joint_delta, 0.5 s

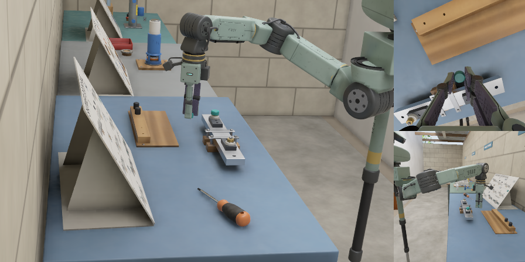R joints 58 108 -80 94 -72 98 60, 734 -71 84, 1 -1 -100, -36 -93 1, 22. Torso joints 582. Base. Camera 1055 1682 681, -18 -92 -35, -98 17 7

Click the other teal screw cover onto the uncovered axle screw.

R433543530604567480681478
